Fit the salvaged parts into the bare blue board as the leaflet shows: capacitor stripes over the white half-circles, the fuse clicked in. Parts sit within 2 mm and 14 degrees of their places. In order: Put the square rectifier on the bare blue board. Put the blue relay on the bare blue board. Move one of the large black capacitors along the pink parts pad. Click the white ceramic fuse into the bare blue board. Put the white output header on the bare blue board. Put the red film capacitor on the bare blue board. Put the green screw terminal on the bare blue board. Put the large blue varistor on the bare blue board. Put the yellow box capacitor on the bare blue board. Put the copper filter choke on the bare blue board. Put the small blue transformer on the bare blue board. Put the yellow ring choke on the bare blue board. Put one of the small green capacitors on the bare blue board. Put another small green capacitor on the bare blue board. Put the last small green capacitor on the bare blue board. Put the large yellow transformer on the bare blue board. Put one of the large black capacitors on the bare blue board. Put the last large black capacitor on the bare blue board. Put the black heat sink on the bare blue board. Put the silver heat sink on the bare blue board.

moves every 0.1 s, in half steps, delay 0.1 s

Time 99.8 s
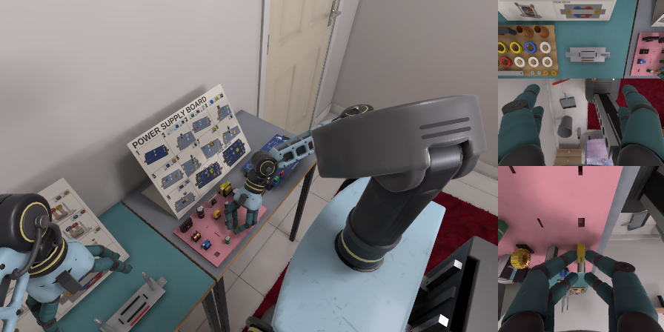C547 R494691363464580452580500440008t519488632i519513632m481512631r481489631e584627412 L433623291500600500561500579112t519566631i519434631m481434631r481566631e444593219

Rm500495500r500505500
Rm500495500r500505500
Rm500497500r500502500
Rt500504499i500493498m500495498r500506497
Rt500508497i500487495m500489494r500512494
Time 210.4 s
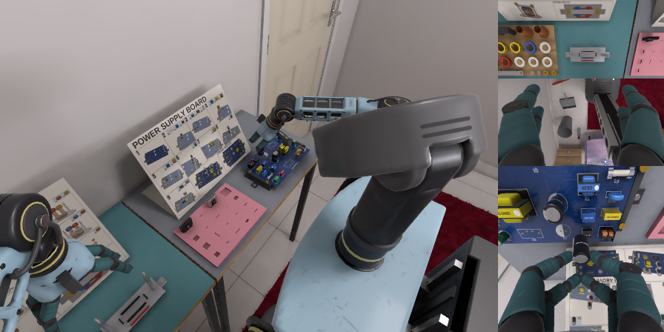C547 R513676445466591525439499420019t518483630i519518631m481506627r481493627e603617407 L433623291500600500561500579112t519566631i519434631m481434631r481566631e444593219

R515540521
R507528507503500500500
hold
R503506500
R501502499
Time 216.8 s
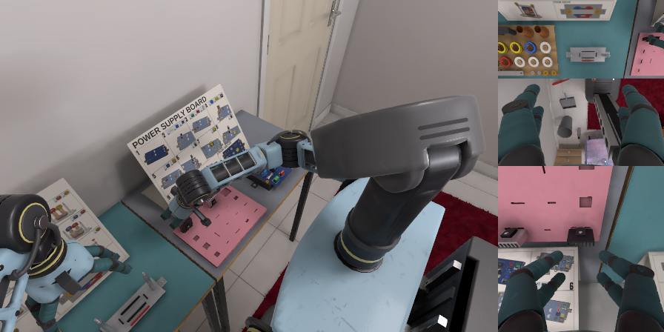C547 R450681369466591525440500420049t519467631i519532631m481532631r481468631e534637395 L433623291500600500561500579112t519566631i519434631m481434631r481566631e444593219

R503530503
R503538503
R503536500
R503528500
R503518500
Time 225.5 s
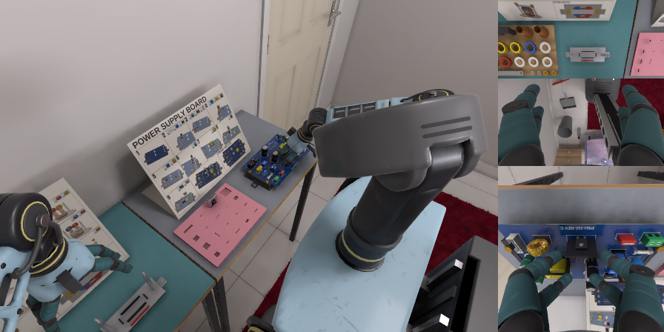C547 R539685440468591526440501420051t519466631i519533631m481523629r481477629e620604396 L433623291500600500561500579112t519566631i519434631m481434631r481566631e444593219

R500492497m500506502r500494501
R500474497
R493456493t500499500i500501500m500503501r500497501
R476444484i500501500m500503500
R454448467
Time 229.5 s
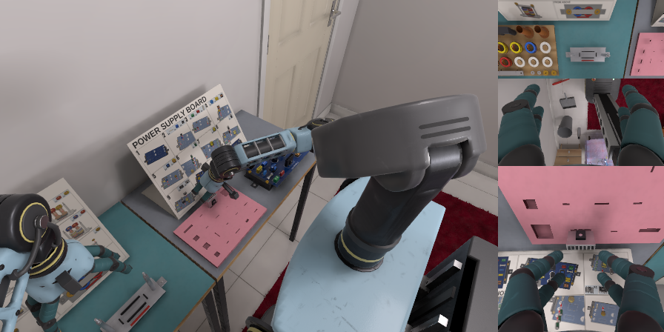C547 R468684393466591526440500420048t519468631i519532631m481533631r481468631e558636408 L433623291500600500561500579112t519566631i519434631m481434631r481566631e444593219

R503526500
R503518500
hold
hold
hold
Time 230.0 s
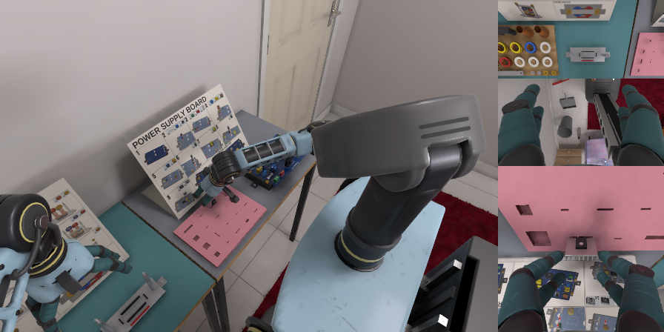C547 R468688393466591526440500420048t519468631i519532631m481533631r481468631e558637407 L433623291500600500561500579112t519566631i519434631m481434631r481566631e444593219

R501502499t500506500i500494500m500494500r500506500
Rt500512500i500488500m500488500r500512500
Rt500502500i500497500m500497500r500503500
Rt500504499i500492499m500493499r500507499
Rt500508498i500485496m500490497r500510497
Rt500511497i500483495m500486496r500514496
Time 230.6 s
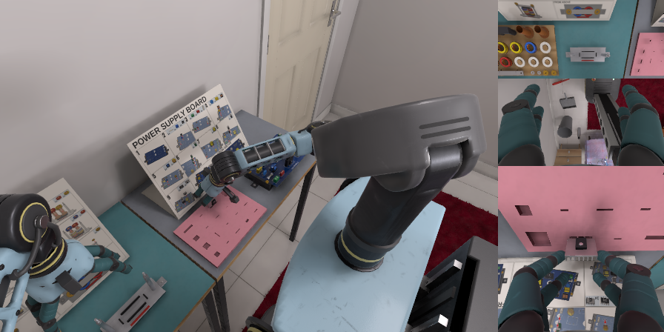C547 R468688393466591526440500420041t519472631i519529631m481526631r481474631e558637407 L433623291500600500561500579112t519566631i519434631m481434631r481566631e444593219

hold
R503496500t500514497i500481495m500491498r500509497
R503490500t500513497m500495499
R503484500r500503499
R503480500
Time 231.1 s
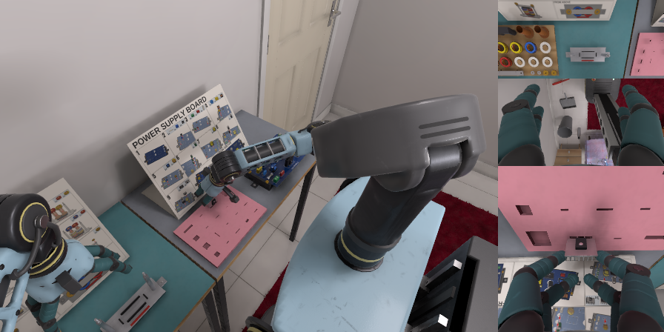C547 R468688393466591526440500420038t519473631i519528631m481511627r481490627e558637407 L433623291500600500561500579112t519566631i519434631m481434631r481566631e444593219

hold
R500492500
hold
hold
hold
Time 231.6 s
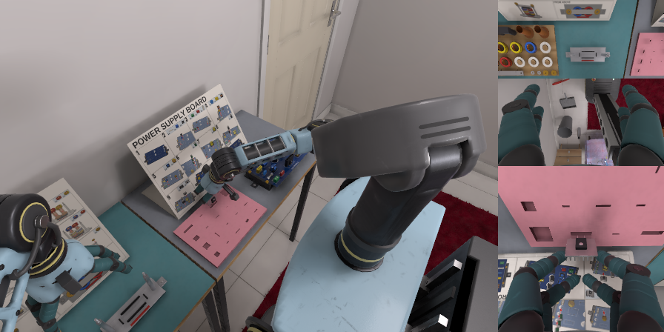C547 R468685393466591526440500420038t519473631i519528631m481510627r481490626e558636407 L433623291500600500561500579112t519566631i519434631m481434631r481566631e444593219

hold
R503482500
R504464501
R508442509
R518432522
R539440549e544460522
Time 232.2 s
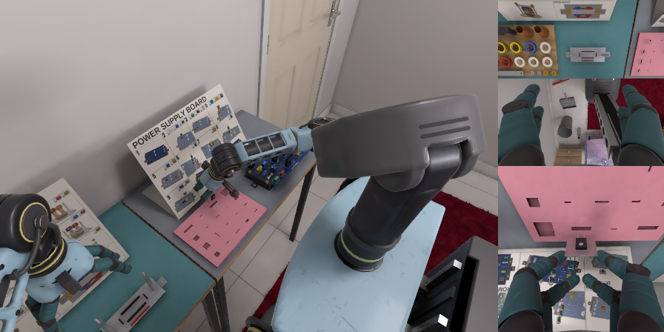C547 R469680394466591526440500420038t519473631i519528631m481510627r481490626e558635408 L433623291500600500561500579112t519566631i519434631m481434631r481566631e444593219

R561458575
R575478595
R583492603
R583498606
R583500606500500500500
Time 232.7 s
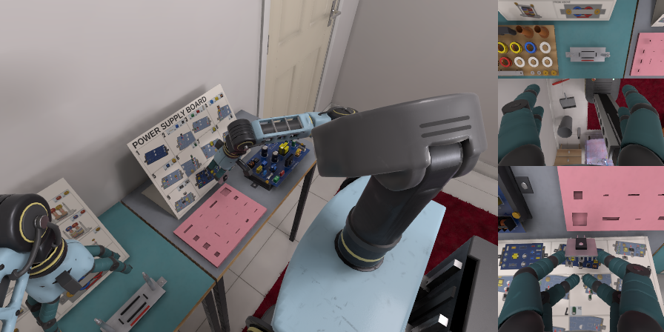C547 R480671408466591525440500420038t519473631i519528631m481510627r481491626e573628412 L433623291500600500561500579112t519566631i519434631m481434631r481566631e444593219

R583502606
R586502606
R586502606
R585500607
R585500607
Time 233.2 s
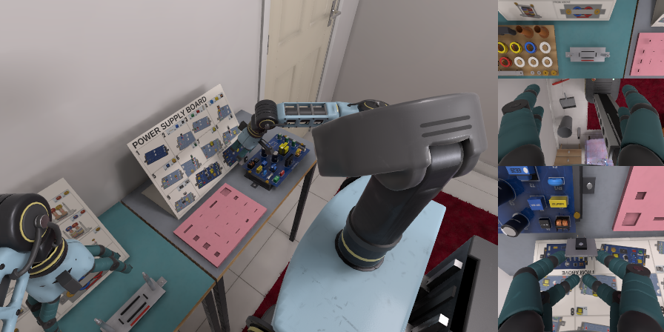C547 R498671431466591525440499420038t519473631i519528631m481510627r481491626e593621411 L433623291500600500561500579112t519566631i519434631m481434631r481566631e444593219

R583500606
R585502605
R583502603
R576510596
R567524583
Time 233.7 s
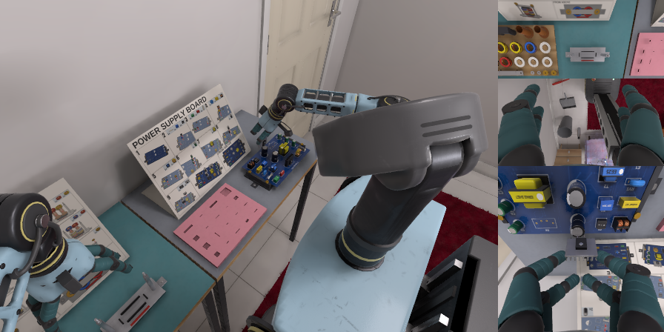C547 R515672453466591525440499420038t519473631i519528631m481510627r481491626e603616408 L433623291500600500561500579112t519566631i519434631m481434631r481566631e444593219

R549542559
R532554536
R515554516
R507544504
R501528499
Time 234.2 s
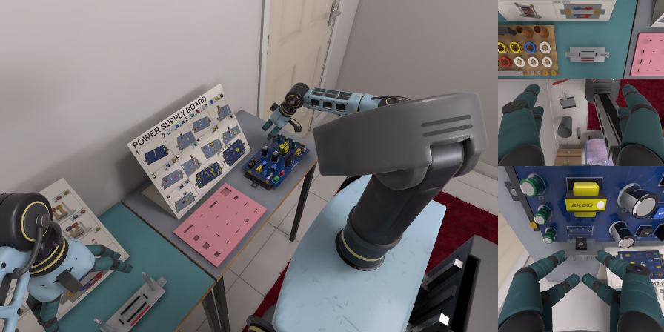C547 R525680466466591525440499420038t519473631i519528631m481510627r481491626e604617407 L433623291500600500561500579112t519566631i519434631m481434631r481566631e444593219

hold
hold
R501502499
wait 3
R500500497
hold
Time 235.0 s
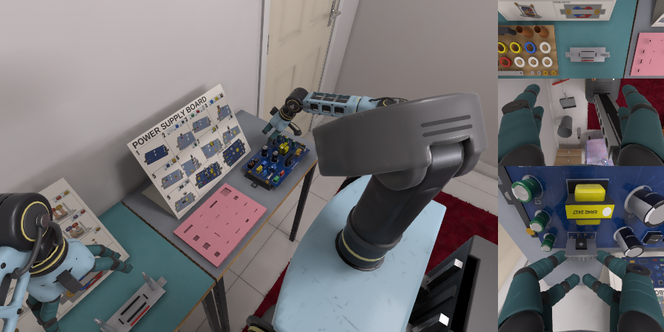C547 R525683466466591525440500420038t519473631i519528631m481510627r481491626e603618407 L433623291500600500561500579112t519566631i519434631m481434631r481566631e444593219

R499500496
hold
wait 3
R501500499497500500500
R501502499
R501504499499498499500
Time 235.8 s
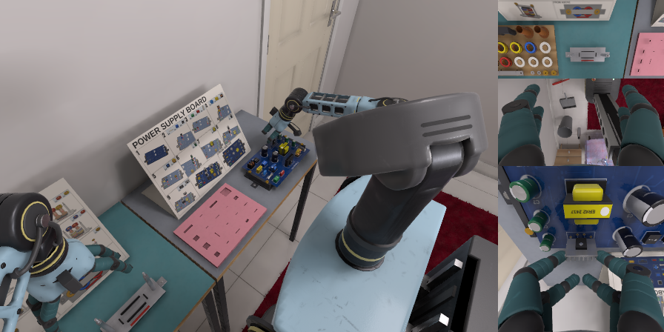C547 R525683466466591525440499420038t519473631i519528631m481510627r481491626e603618407 L433623291500600500561500579112t519566631i519434631m481434631r481566631e444593219

R500508497499498499500
R501510496
R500510497
R501506499
hold
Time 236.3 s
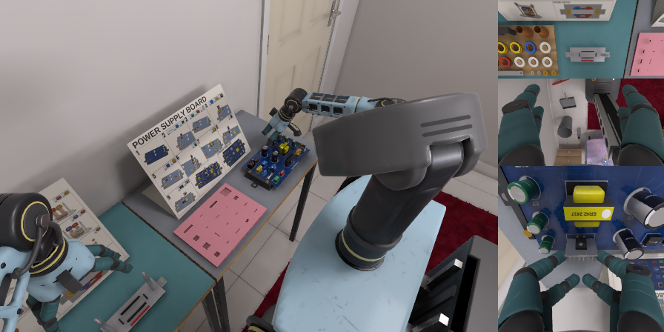C547 R525685466466591523441499420038t519473631i519528631m481510627r481491626e603618407 L433623291500600500561500579112t519566631i519434631m481434631r481566631e444593219

hold
Rt500509498i500485496
Rt500503499i500495499
Rt500499500i500501500m500501500r500499500
Rt500497500i500503500m500503500r500497500
Rt500495500i500505500m500506501r500494501
Rt500494500i500506500m500516503r500484503
Rt500497500i500503500m500517503r500484504
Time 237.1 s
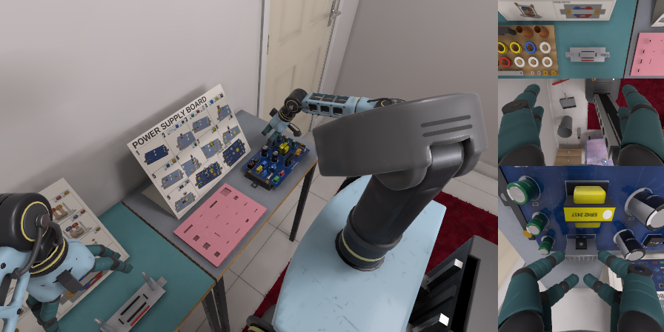C547 R525685466466591523441499420045t519470631i519531631m481512627r481488627e603619408 L433623291500600500561500579112t519566631i519434631m481434631r481566631e444593219

Rt500501500i500499500m500514503r500486503
Ri500497500m500509502r500491502
R500494497
R500484497
R503470497r500498500
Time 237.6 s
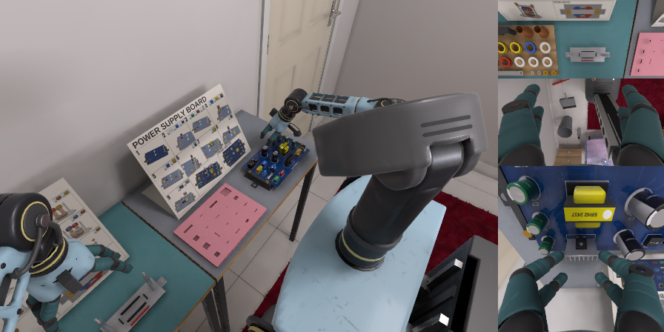C547 R525685466466591523441499420047t519469631i519532631m481530631r481471631e603619408 L433623291500600500561500579112t519566631i519434631m481434631r481566631e444593219

R506456494t500494500i500505500m500507500r500493500
R514442483t500482500i500517500m500519500r500481500
R526432469t500472500i500529500m500529500r500471500
R546426441t500474501i500530500m500530500r500470500
R568426418e581436449
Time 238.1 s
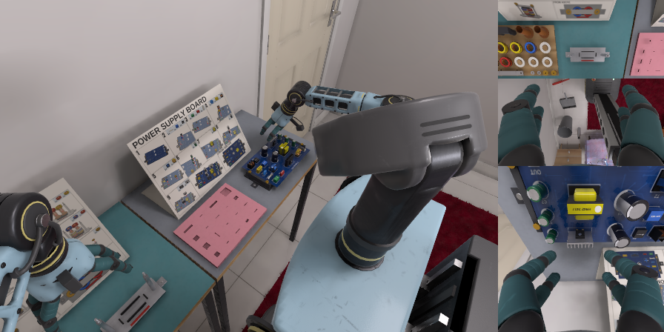C547 R526675464466591524441499420077t519452632i519545632m481546632r481455632e606615406 L433623291500600500561500579112t519566631i519434631m481434631r481566631e444593219

R587430394t500491499
R597440381i500503499
R595456383
R582470398
R555484430
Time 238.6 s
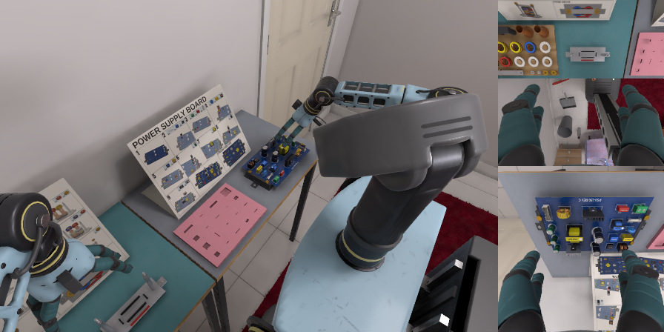C547 R543661444466591525440500420112t519434631i519566631m481566631r481434631e625599390 L433623291500600500561500579112t519566631i519434631m481434631r481566631e444593219

hold
hold
hold
hold
R503502497
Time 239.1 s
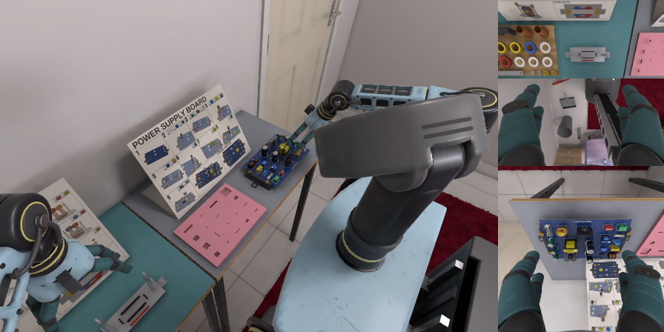C547 R550659435466591524441499420112t519434631i519566631m481566631r481434631e631594381 L433623291500600500561500579112t519566631i519434631m481434631r481566631e444593219

hold
hold
hold
hold
hold
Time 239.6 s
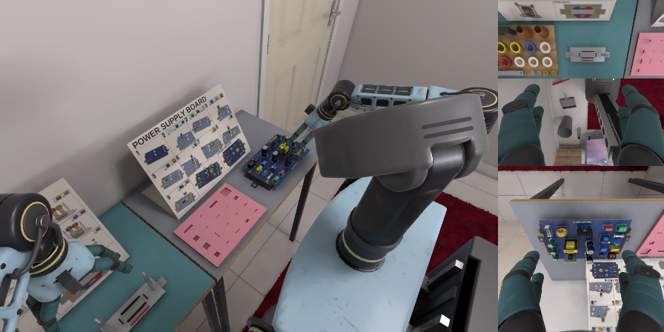C547 R550659435466591523441499420112t519434631i519566631m481566631r481434631e631594381 L433623291500600500561500579112t519566631i519434631m481434631r481566631e444593219

hold
hold
hold
hold
hold
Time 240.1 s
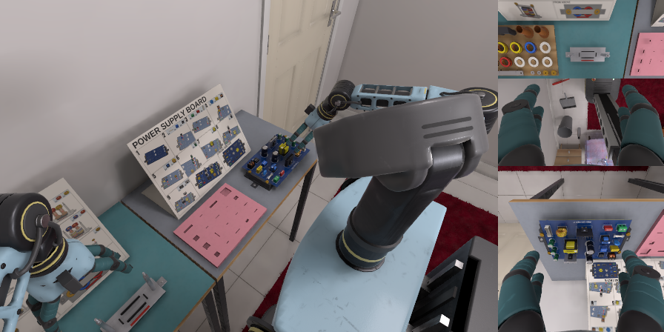C547 R550659435466591523441499420112t519434631i519566631m481566631r481434631e631594381 L433623291500600500561500579112t519566631i519434631m481434631r481566631e444593219

done
